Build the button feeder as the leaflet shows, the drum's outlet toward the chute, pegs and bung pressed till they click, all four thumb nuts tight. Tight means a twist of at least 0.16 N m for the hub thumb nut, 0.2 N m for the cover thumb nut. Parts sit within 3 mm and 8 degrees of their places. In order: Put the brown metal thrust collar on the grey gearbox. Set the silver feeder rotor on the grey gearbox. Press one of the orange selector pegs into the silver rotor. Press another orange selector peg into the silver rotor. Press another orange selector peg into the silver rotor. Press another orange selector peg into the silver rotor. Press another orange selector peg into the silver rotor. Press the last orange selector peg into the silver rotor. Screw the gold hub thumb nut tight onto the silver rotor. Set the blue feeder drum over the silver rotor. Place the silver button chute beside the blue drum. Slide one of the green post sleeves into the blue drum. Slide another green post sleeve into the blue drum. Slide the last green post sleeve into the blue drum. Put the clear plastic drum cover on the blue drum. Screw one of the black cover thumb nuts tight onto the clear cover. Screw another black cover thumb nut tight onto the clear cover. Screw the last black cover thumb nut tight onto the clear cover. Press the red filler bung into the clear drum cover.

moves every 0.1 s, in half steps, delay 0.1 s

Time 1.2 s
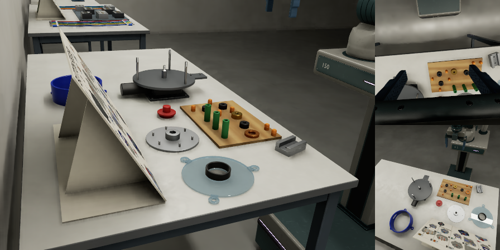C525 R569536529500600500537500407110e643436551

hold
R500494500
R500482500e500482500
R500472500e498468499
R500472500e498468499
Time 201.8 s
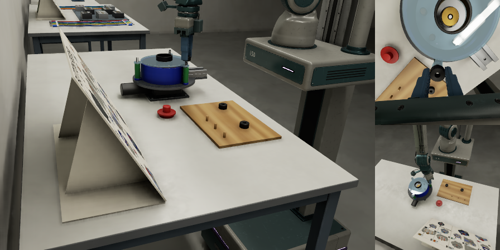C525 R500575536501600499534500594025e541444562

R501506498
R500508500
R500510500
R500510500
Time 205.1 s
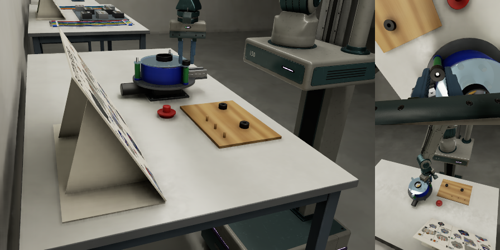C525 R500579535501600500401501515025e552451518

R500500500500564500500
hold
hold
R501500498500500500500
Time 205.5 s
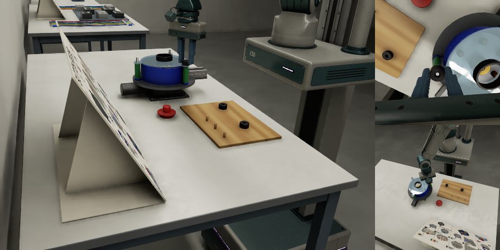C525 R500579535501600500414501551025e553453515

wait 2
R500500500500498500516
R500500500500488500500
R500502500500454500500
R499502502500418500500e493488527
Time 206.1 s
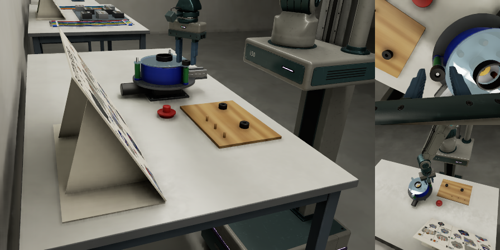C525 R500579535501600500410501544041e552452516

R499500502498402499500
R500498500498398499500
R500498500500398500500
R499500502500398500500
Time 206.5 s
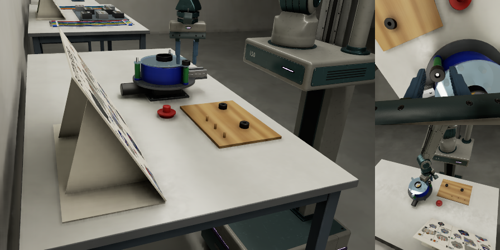C525 R500579535500600500404500472041e550449524

R500500500498400499500
R500500500498400499500
R500500500500398500500
R500500500500398500500
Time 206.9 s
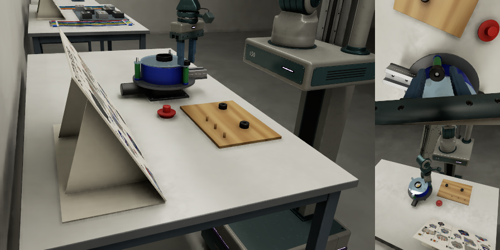C525 R500579535500600499450500413041e547446533

R500500500501398498500
R499500502498400499500
R500500500498400499500
R500500500500398500500e491498525
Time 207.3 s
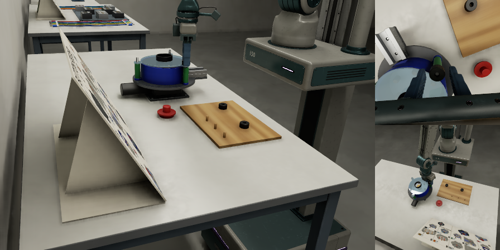C525 R500579535500600499525499403041e545445540

R500500500500398500500
R500500500498398499500
R499500502498400499500
R500500500500400500500
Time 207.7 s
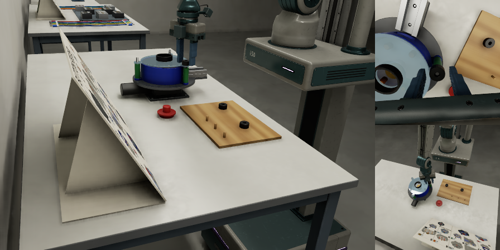C525 R500579535501600499586499448041e543445547

R501500498500398500500
R500500500498398499500
R499500502498400499500
R500500500499406502500
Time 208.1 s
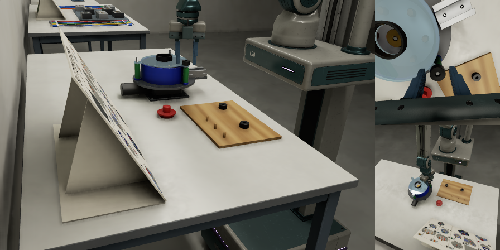C525 R500579536501600500597499523041e541445554

R501500498499440502500e498500512
R500500500500476500460
R500500500500496500500
R498500499500512500500
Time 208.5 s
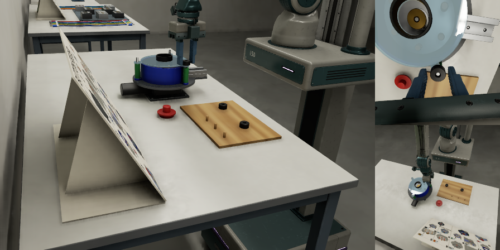C525 R500579536500600500582500557025e540445555

R498500499500550500500
R498500499500590500500
R498500499500608500500
R498500499502610501500
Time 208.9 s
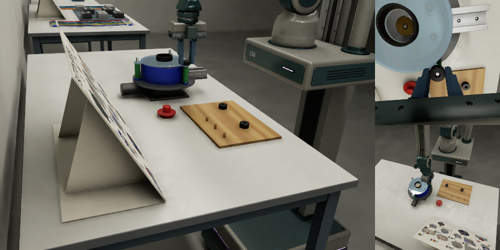C525 R500579535501600500599500514025e542445551

R498500499502610501500
R498500499500610500500
R498500499500610500500
R500500500502610501500
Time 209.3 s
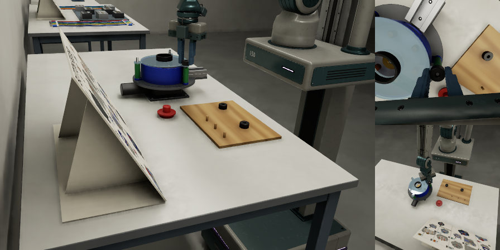C525 R500579535500600499577499437025e544445544

R500500500502612501500
R500500500502610501500
R500500500502610501500e513508456
R500500500502610501500
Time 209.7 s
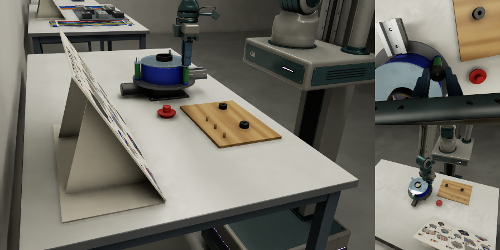C525 R500579535500600499505499400025e546446536

R500500500502610501500
R500498500502610501500
R500498500502610501500
R500498500502608501500
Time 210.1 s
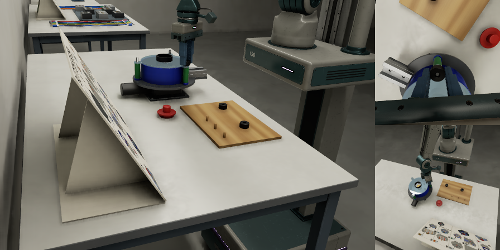C525 R500579535500600499429500429025e549448528

R500498500502608501500
R498498499502610501500
R498498499502610501500
R498498499502610501500
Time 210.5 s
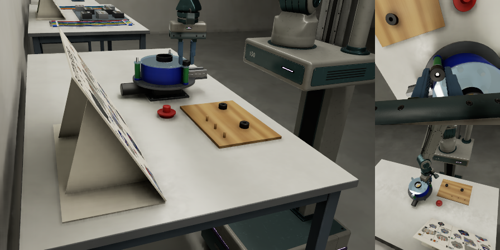C525 R500579535500600500400500504025e551451519

R499498497500610500500
R499498497500610500500e513526450
R499498497502608501500
R499498497502608501500
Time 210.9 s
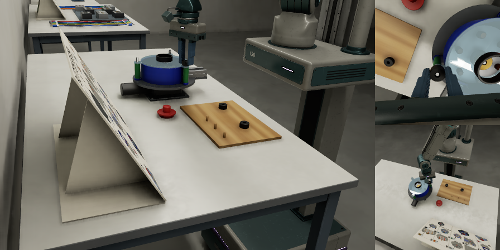C525 R501579535501600499436501577025e554457509

R499498497502610501500
R499498497501602503500
R499498497501564503500
hold
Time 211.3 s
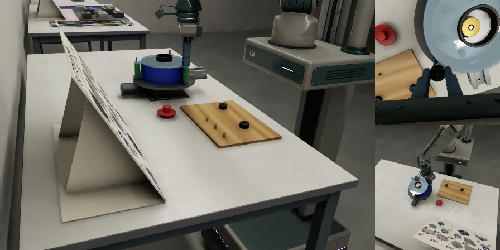C525 R501579535501600499507501600025e556462501

hold
R499498497500500500500
hold
R500500500
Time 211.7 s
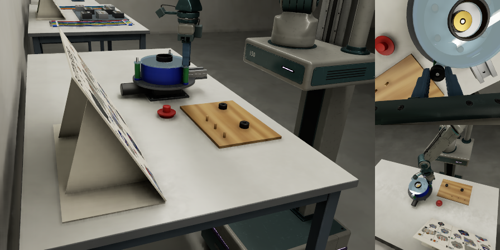C525 R501579535500600499512501599025e556462501

hold
hold
hold
R500500500500500500500
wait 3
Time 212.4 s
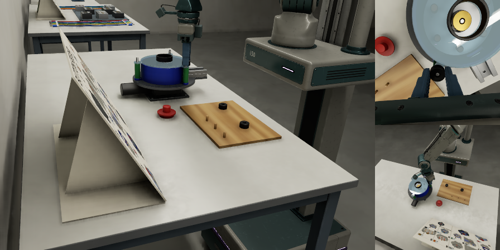C525 R501579535500600499512501599025e556462501

R500500500500498500516
R500498500500496500500
R498498499500486500500
R500500500500450500500
R502500501501412498500
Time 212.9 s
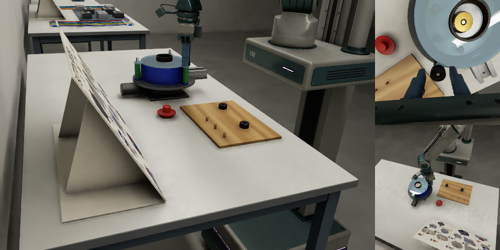C525 R500579535500600499503501600041e556460503

R501500503501396498500
R499500502498394499500
R500500500498394499500
R500500500500394500500e491478537
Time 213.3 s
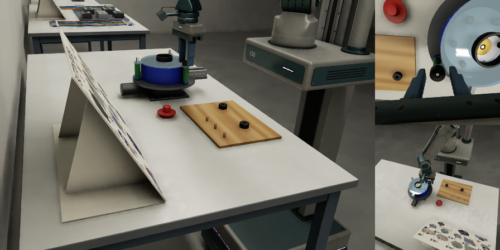C525 R500579535501600499433501574041e553454512

R500500500500394500500
R500500500498394499500
R499500502498396499500
R499500502500396500500
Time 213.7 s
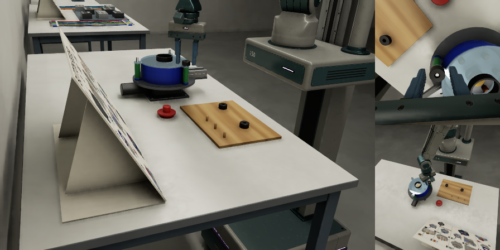C525 R500579535500600499400500503041e550450521

R501498498501394498500
R503498499499394497500
R499500502498394499500
R499500502500394500500
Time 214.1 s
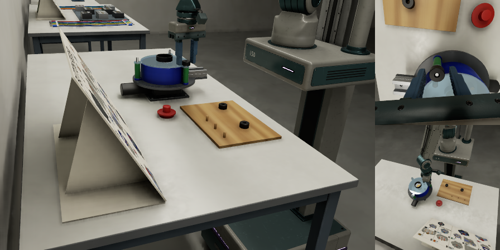C525 R500579535501600500429500430041e548447530

R500500500500396500500e492494529
R500500500498396499500
R500500500498394499500
R500500500500394500500
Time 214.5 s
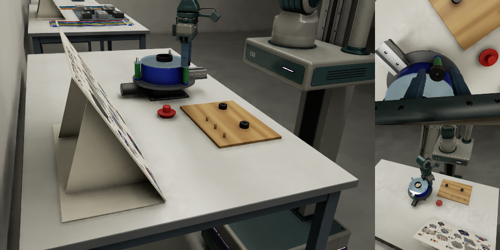C525 R500579535500600499500499400041e546445538

R500500500500396500500
R500500500498396499500
R500500500498394499500
R500500500500394500500
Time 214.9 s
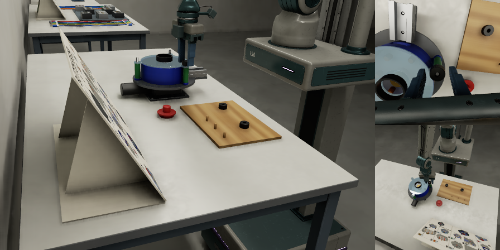C525 R500579535500600499572499431041e543445545

R500500500500396500500
R500500500500396500500
R500500500498394499500e493500525
R500500500498402499500
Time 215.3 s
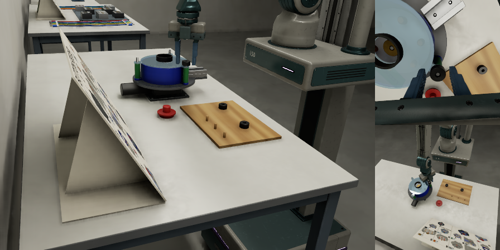C525 R500579535500600500600500504041e541445551

R500500500500436500500
R500500500500474500460
R500500500500498500500
R500500500500512500500
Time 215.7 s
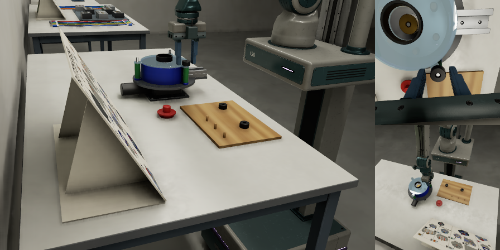C525 R500579536501600500591499542025e541445554

R498500499500550500500
R498500499500590500500
R498500499502608501500
R498500499502610501500
